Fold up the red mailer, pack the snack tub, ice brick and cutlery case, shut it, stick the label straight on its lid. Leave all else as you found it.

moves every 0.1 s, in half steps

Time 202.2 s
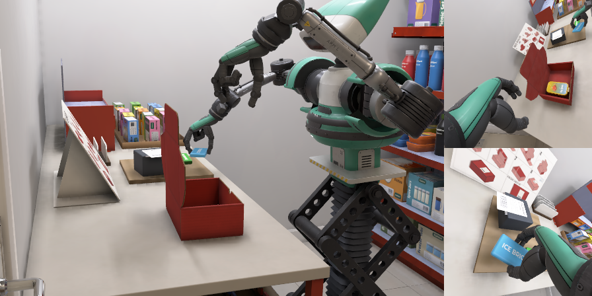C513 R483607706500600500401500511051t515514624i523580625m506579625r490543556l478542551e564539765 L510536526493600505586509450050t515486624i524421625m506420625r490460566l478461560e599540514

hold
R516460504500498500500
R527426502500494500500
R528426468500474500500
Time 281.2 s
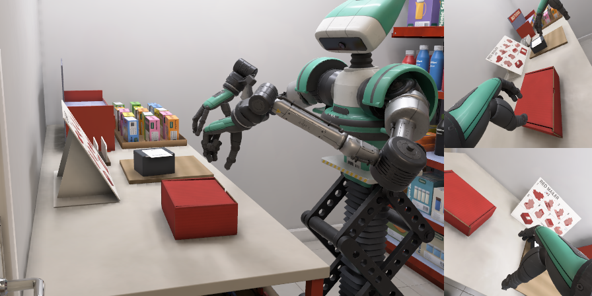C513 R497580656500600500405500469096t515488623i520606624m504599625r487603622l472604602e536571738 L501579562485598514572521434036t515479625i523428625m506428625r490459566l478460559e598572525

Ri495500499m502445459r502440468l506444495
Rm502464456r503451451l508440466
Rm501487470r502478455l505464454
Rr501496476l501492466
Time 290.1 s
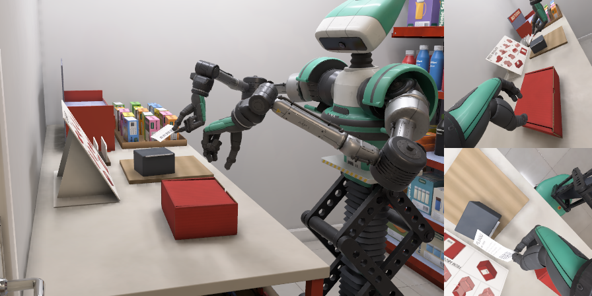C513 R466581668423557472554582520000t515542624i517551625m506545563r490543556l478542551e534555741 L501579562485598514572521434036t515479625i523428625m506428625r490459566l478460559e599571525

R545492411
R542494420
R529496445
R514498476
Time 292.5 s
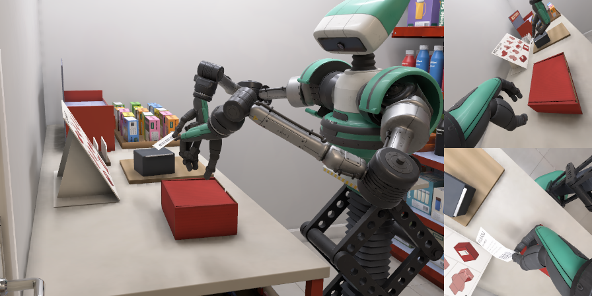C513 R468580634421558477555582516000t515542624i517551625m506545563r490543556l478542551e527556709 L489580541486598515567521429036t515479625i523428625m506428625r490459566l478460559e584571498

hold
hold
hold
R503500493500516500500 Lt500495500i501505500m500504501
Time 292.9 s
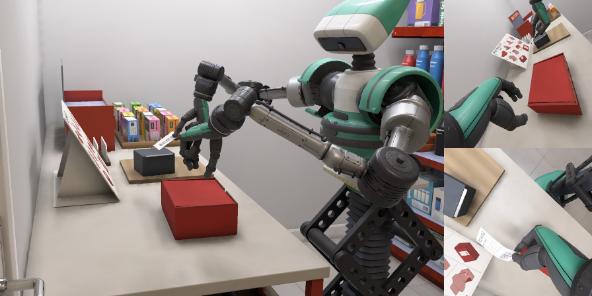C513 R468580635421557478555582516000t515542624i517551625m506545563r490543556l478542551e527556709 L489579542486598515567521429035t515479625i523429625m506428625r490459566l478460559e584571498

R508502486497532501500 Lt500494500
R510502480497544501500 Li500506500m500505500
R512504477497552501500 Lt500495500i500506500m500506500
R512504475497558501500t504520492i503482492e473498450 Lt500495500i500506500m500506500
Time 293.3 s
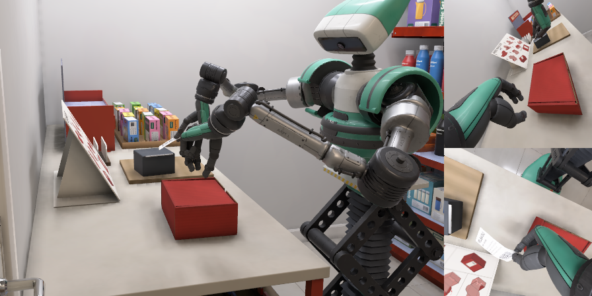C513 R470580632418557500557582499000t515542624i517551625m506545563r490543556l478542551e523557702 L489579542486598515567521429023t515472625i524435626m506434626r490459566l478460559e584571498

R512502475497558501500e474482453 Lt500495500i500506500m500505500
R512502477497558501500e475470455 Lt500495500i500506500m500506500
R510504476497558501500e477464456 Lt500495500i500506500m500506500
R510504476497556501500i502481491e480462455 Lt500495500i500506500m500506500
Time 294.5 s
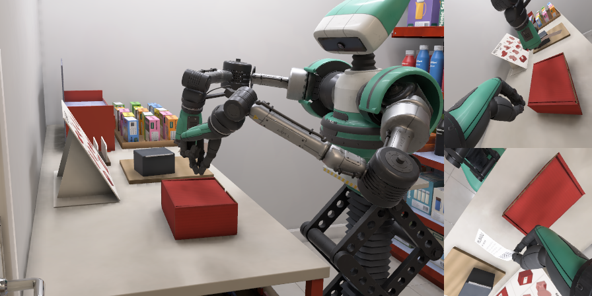C513 R477583620475555580509584446000t515542624i517551625m506545563r490543556l478542551e514536673 L489580542486598515567521429000t515457624i524450625m507450625r490459563l479460556e584571498

R506502481499558502500e501478460 Lr500500497l500500498
R507504483499556502500e502484464 Lm499502499
R507502483498556504500e502488468 Lt501497499i500502500m499502500r500499498l500499499
R512502487501556503500e502496475
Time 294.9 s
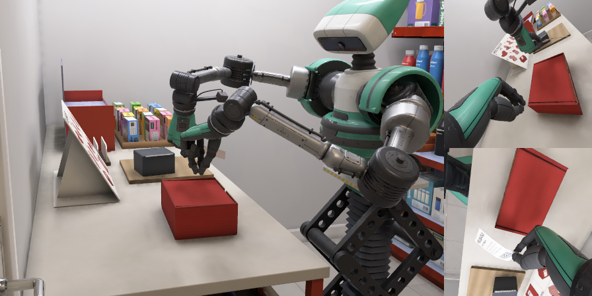C513 R480583617508555583484583447000t515542624i517551625m506545563r490543556l478542551e514532665 L489579542486598515567521429000t515458624i524449626m506449625r490459560l479460554e584571498

R515502491502558501500e502494479 Li499502499m500502499r500499500
R516504493502558501500e502492486 Lt500497499
R514500493501558503500 Li499502499
R518502494501556503500
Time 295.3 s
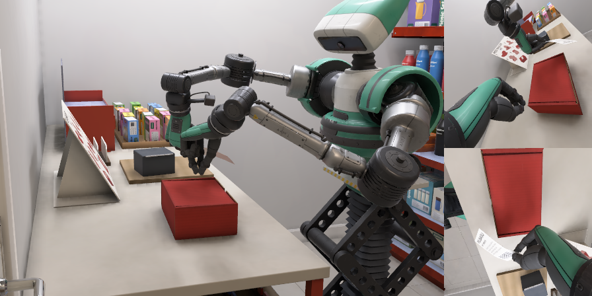C513 R484584615541554574463584459000t515542624i517551625m506545563r490543556l478542551e514531662 L489579542486598515567521429000t515458624i524450625m506450625r490458560l479459554e584571498

R519502495501556503500
R518500494502558501500
R517502496502558501500
R511502494502558501500
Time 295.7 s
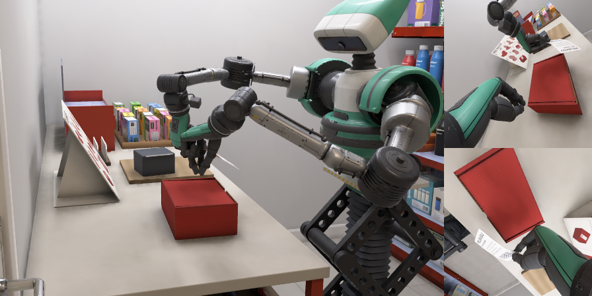C513 R489585613567554552449584479000t515542624i517551625m506545563r490543556l478542551e514533664 L489579542486598515567521429000t515458624i524450625m506450625r490458560l479459554e584571498

R508500490502558501500e499498513
R503500486504558500500
R500500485503558499500
R498500484503556499500
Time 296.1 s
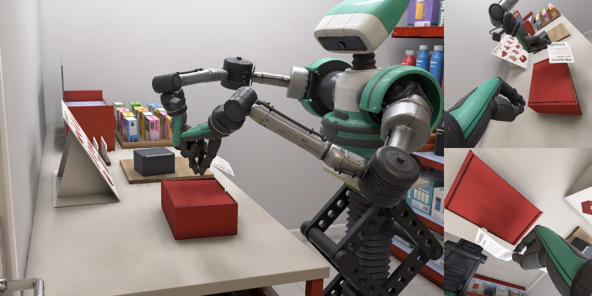C513 R490585609582553521446584503000t515542624i517551625m506545563r490543556l478542551e514534667 L489579542486598515567521429000t515458624i524450625m506450625r490458560l479459554e584571498

R498498484503556499500
R500500485503558499500
R502500486503558499500
R502500486503558499500e501496529
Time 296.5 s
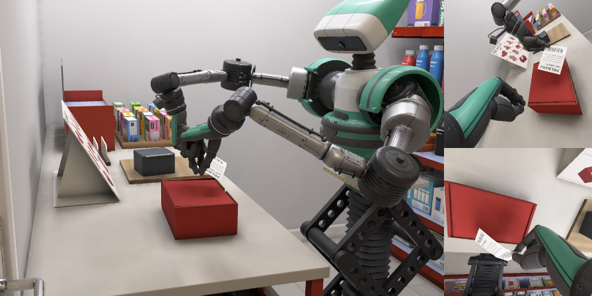C513 R490585604584552487452584526000t515542624i517551625m506545563r490543556l478542551e514535671 L489579542486598515567521429000t515458624i524450625m506450625r490458560l479459554e584571498

R502500484503558499500
R508502486501558498500
R512504487501558498500
R515506491502558496500
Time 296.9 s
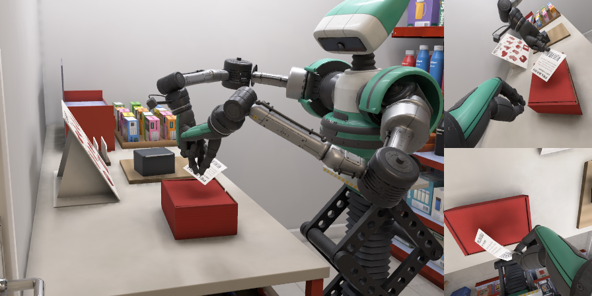C513 R491586600572552454468584544000t515542624i517551625m506545563r490543556l478542551e515535679 L489579542486598515567521429000t515458624i524450625m506450625r490458560l479459554e584571498

R515508491502558496500e511498548
R516508492501558498500e511494546
R517508490501558498500t505520491i503482491e512496544
R518506488500556496500e515496543
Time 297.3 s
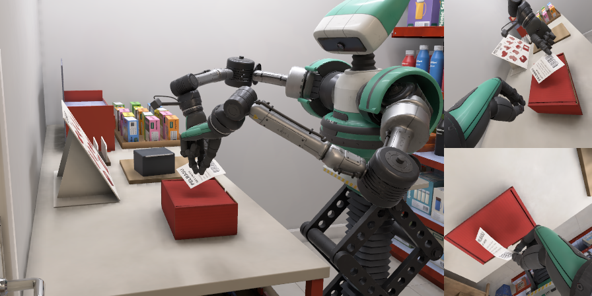C513 R494588597549551429490584553000t516542624i518551625m506545563r490543556l478542551e517534689 L489579542486598515567521429000t515458624i524450625m506450625r490458560l479459554e584571498

R518512488500556496500e513496536 L502504505
R515518489501552498500 L502516527500504500500
R515536491501542498500t503519492i501481491 L505538552500510500500
R509548495501526498500 L504546564500512500500
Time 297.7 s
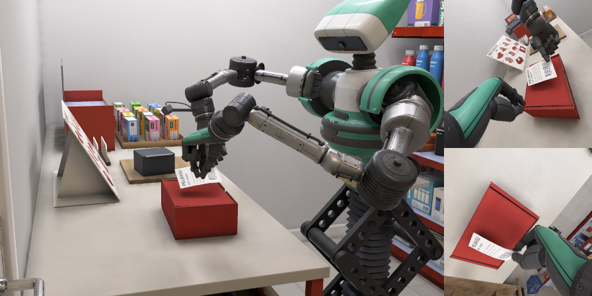C513 R496593594523550417509584554000t516542624i518552625m506545563r490543556l478542551e519534695 L490584549487598516564521426000t515458624i524450625m506450625r490458560l479459554e583573499

R503550497501512498500 L504540558500510500500
R500540500 L503524536
R500526500500500500500
R500514500
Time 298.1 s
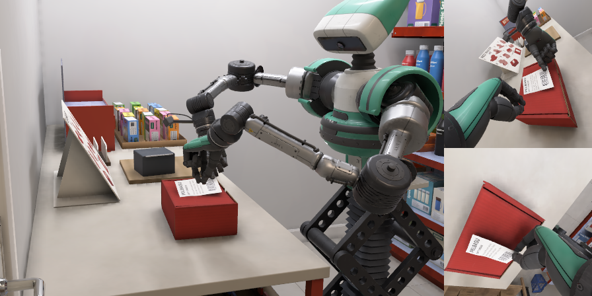C513 R496600594521550416512584553000t515542624i517552625m506545563r490543556l478542551e519537695 L490589555487598516562520424000t515458624i524450625m506450625r490458560l479459554e582576501

R502512501
R500506500
L500500500
hold
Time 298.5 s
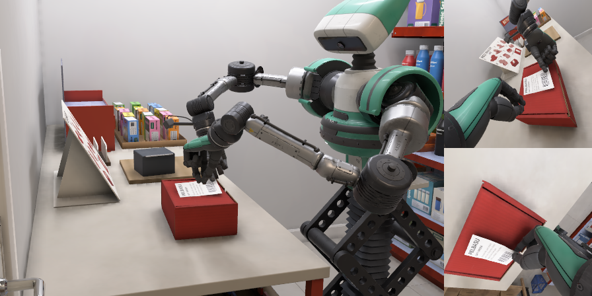C513 R496602594521551416511584553000t515542624i517552625m506545563r490543556l478542551e519538695 L490589555487598516562521424000t515458624i524450625m506450625r490458560l479459554e583576501

hold
hold
hold
Rt505519491
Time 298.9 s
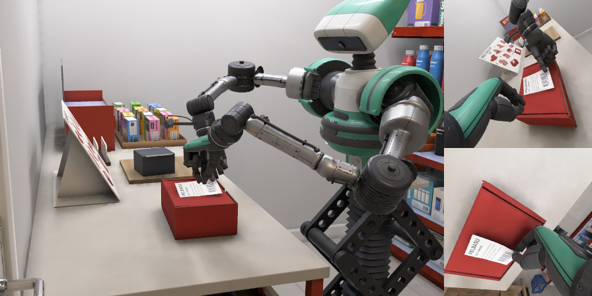C513 R496602594521551416511584554000t515542624i517552625m506545563r490543556l478542551e519538695 L490589555487598516562521424000t515458624i524450625m506450625r490458560l479459554e583576501

hold
L502498501
hold
hold
hold
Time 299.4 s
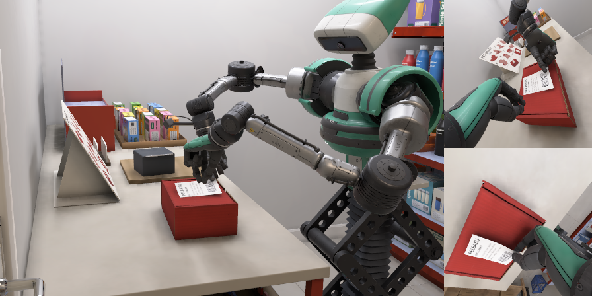C513 R496602594521551416511584554000t516542624i517551625m506545563r490543556l478542551e519538695 L490589555487598516562521424000t515458624i524450625m506450625r490458560l479459554e583576501

R498494504500498500500
R497488507500496500500
R494488508500494500500
R494496508500494500500
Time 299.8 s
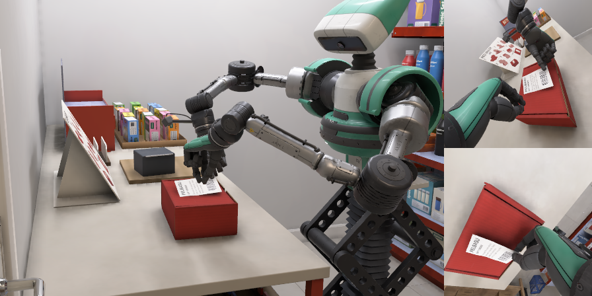C513 R495600595523551417510584554000t516542624i517551625m506545563r490543556l478542551e519538695 L490589555487598516562521424000t515458624i524450625m506450625r490458560l479459554e583576501

R494506508500494500500
R494512508500496500500
R498510506
hold
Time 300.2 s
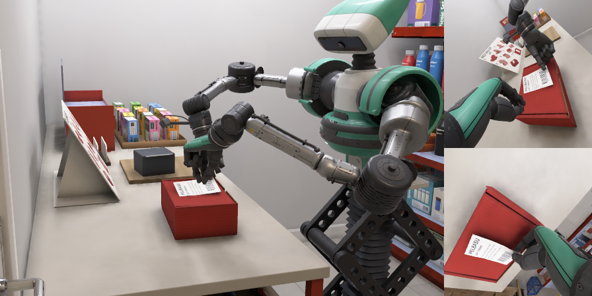C513 R494602596526550418508584554000t516542624i517551625m506545563r490543556l478542551e519539696 L490589555487598516562521424000t515458624i524450625m506450625r490458560l479459554e583576501

hold
hold
R500492500500498500500
R497486501500496500500
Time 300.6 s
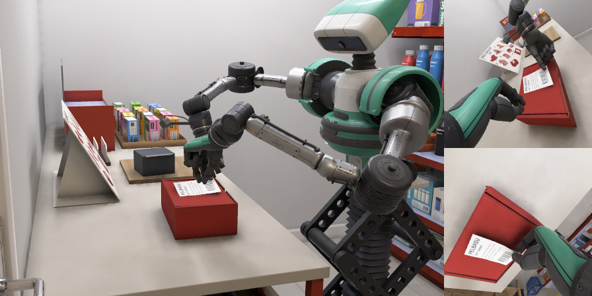C513 R494601596526551418508584554000t516542624i517551625m506545563r490543556l478542551e519539696 L490589555487598516562521424000t515458624i524450625m506450625r490458560l479459554e583576501

hold
R499496502500498500500
R500506500500496500500
R497510501
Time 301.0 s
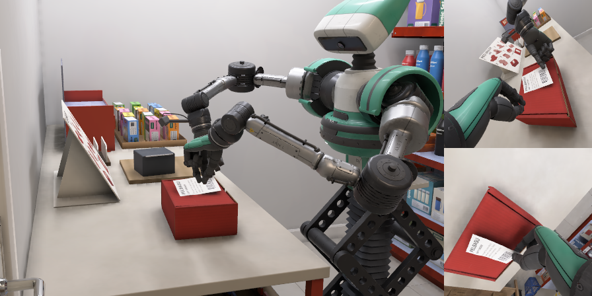C513 R494600597528551418507584554000t516542624i517551625m506545563r490543556l478542551e519539695 L490589555487598516562521424000t515458624i524450625m506450625r490458560l479459554e583576501

R498510499
R500504500
hold
hold
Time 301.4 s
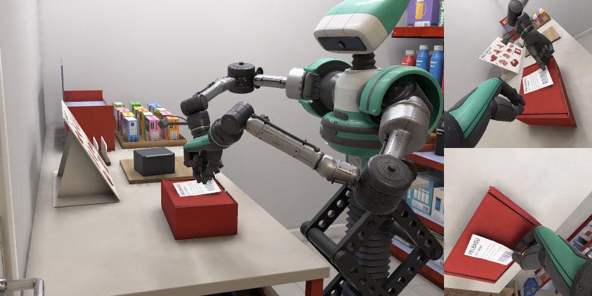C513 R494602597529551419506584554000t516542624i517551625m506545563r490543556l478542551e519539695 L490589555487598516562521424000t515458624i524450625m506450625r490458560l479459554e583576501

R503494499500502500500 L491506533
R503488497500504500500 L480514570
R503490497500506500500 L472520599500502500500
R503496497500506500500 L469522608
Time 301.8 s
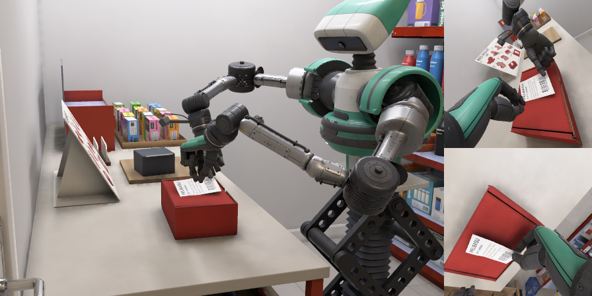C513 R494600596527551418508584554000t516542624i517551625m506545563r490543556l478542551e519539695 L487591567488598516562521424000t515458624i524450625m506450625r490458560l479459554e576578506

R505504498500506500500e500496500 L472520599
R505510498500506500500e500496500 L478516580
L488508545
hold
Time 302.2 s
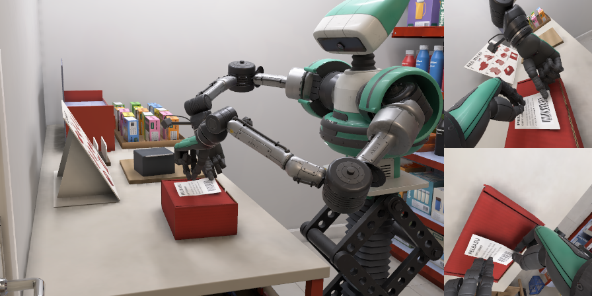C513 R495602596524551417510584554000t516542624i517551625m506545563r490543556l478542551e519538696 L482595583488598516561520424000t515458624i524450625m506450625r490458560l479459554e568581514

L502500501
hold
L500502500
R500500500 L500514500
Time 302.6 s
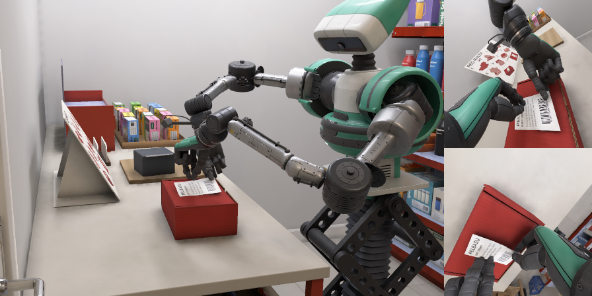C513 R495601596524551417510584554000t516542624i517551625m506545563r490543556l478542551e519538696 L482595583487598516561521424000t515458624i524450625m506450625r490458560l479459554e568581514

L500528500
L500534500
L500530500
L503526499
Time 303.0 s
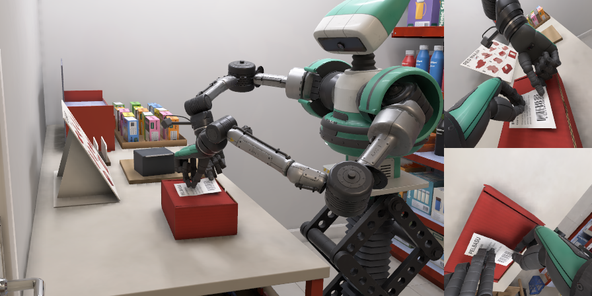C513 R495602596524551417510584554000t516542624i517551625m506545563r490543556l478542551e519538696 L482601583488598516561521424000t515458624i524450625m506450625r490458560l479459554e570583515

L500524500
L500524500t501494498i499504498m500503498l500501501
L500528500t501487495i498508497m499507496l500501500
L502528501t502482492i497511495m499510494r500500498l500500498
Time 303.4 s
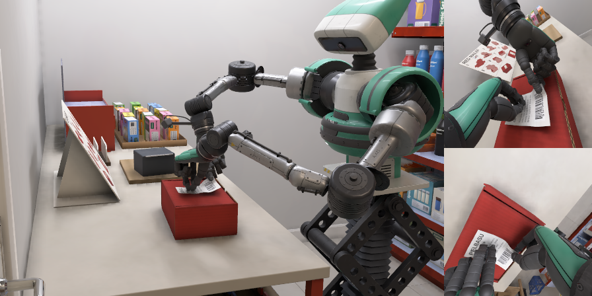C513 R495602595524551417510584554000t517542624i517552625m506545563r490543556l478542551e519538695 L482603583486598517561522424000t515455623i524449625m506449625r490458560l479460555e571584515

Lt502484493
L502524501r499499497l501499498
Lm499509496l500499498
Lr500499498
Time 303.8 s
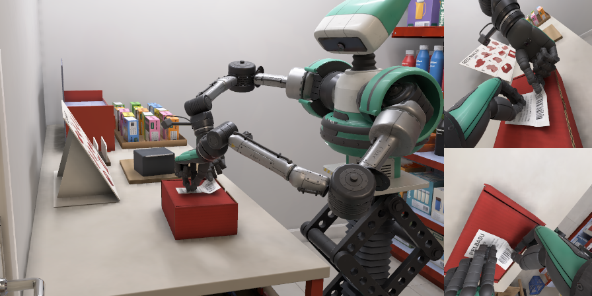C513 R495602595524551417510584554000t518542624i517552625m506545563r490543556l478542551e519538695 L482604583486598517561522424000t516453622i525450625m506450624r490458557l479459552e571585515

Rt502519492 Ll500499499
Li496509496
hold
Rt501514495i502485494
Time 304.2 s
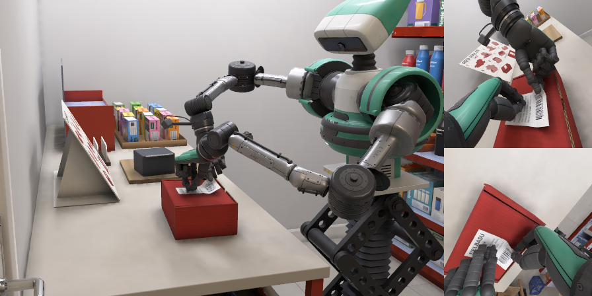C513 R495602595523551417510584554000t518542624i517552625m506545563r490543556l478542551e519538695 L482604583486598517561522424000t515452622i525450625m505450624r490457556l478458551e571585515

Rt500505498i500495498
Rt500499500i500501500
Rt500499500i500501500
Rt500498500i500501500
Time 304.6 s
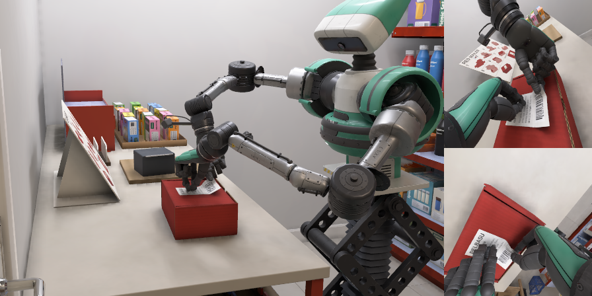C513 R495602595523551417510584554000t518541624i516554626m506545563r490543556l478542551e519538695 L482604583486598517561522424000t515452622i525450625m505450624r490457556l478458551e571585515

Rt500497500i500502500
Rt500494500i500506499m500500502r500499501l500499501
Rt499491500i499510499m500500504r500499502l500500503
Rt498492500i499511499m500499504r500498506l500499503
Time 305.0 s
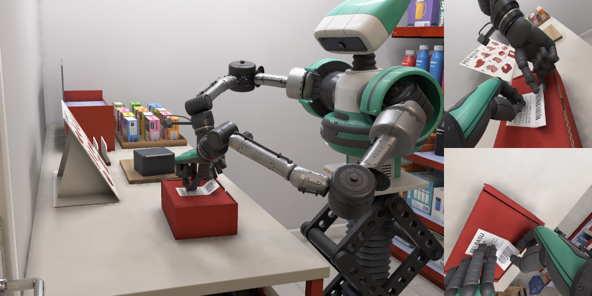C513 R495601595524551417510584554003t518535624i516560625m506545565r490542557l478541552e519538695 L482604583486598517561522424000t515452622i525450625m505450624r490457556l478458551e571585515

Rt498495500i498509499m500498505r500499504l501497504
Rm500499505r500499506l501498505
Ri498504500m500500503r500499505l500500503
Rm500500502r500499503l500501503
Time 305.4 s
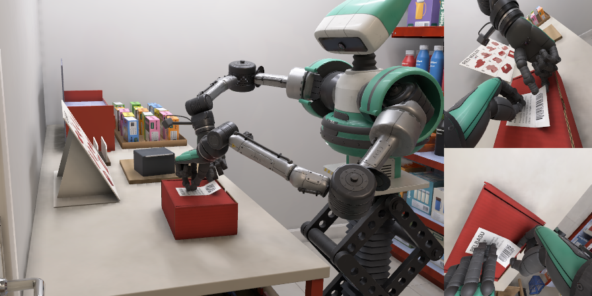C513 R496601595524550417510584554010t516530624i515567624m506543571r490540564l478539558e519538695 L482604583486598517561522424000t515452622i525450625m505450624r490457556l478458551e571585515

R498500506i499501501m500500502r500500502l500500502
R500498504t499500500i499500501m500500502
R507498505i500497501m500500502
R514498503i500496500m500501502
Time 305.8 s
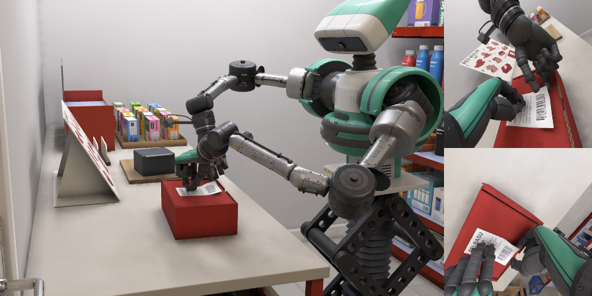C513 R496601596523551417510584554011t515530624i514569625m507543572r490540566l478539560e519538696 L482604583486598517561522424000t515452622i525450625m505450624r490457556l478458551e571585515

R522498505i501496500
R526496506
R531492508i500499500
R535484510
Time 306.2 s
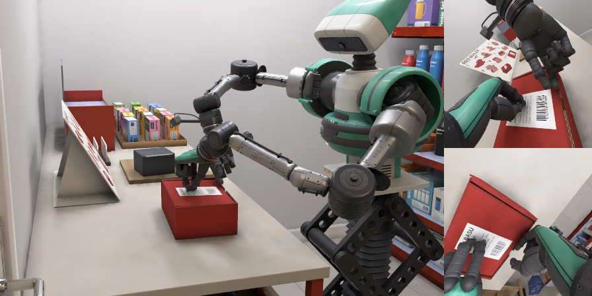C513 R502600597523551417510584554010t515530624i515565626m507544574r490540566l478539560e521537699 L482604583486598517561522424000t515452622i525450625m505450624r490457556l478458551e571585515

R541460517
R545440527
R529436555e540480560
R508448585e555490572 Le504500502
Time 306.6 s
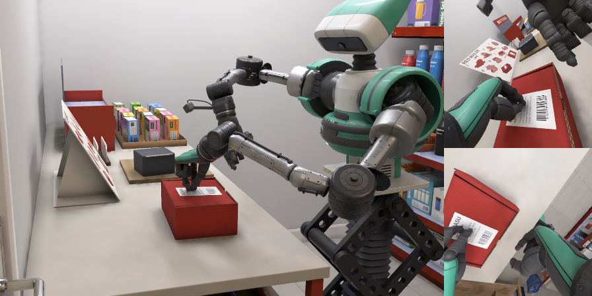C513 R511590604523551417510584554010t515530624i515565626m507544574r490540566l478539560e527534708 L482604583486598517561522424000t515452622i525450625m505450624r490457556l478458551e571585515

R492462598e562498575
R487474594
R483480579
R484484560
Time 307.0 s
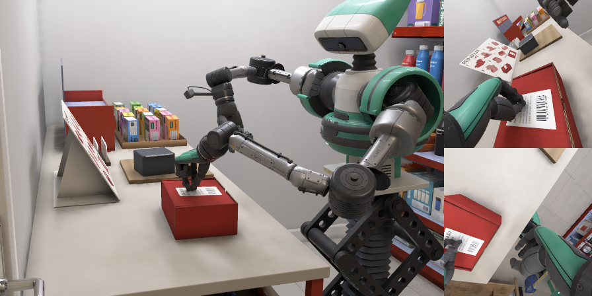C513 R509583623523550417510584553010t515530624i515565626m507544574r490540566l478539560e539535722 L482604583486598517561522424000t515452622i525450625m505450624r490457556l478458551e571585515

R490492535
hold
hold
hold
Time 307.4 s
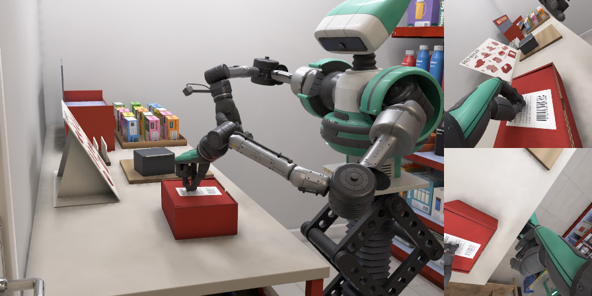C513 R508581627524550417510584554010t515530624i515565626m507544574r490540566l478539560e541536724 L482604583486598517561522424000t515452622i525450625m505450624r490457556l478458551e571584515

hold
hold
R494502500
hold
hold
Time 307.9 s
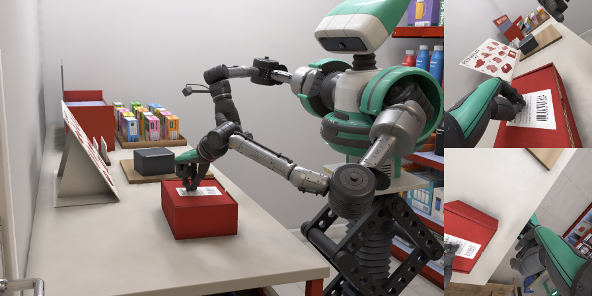C513 R508582627524550417510584554010t515530624i515565626m507544574r490540566l478539560e541536724 L482604583486598517561522424000t515452622i525450625m505450624r490457556l478458551e571584515

hold
Rt500494501i500506500 L498506499
Rt500488501i500511500 L493490497
Rt500484500i500515500 L474484494
Rt500483500i500517500 L463486491
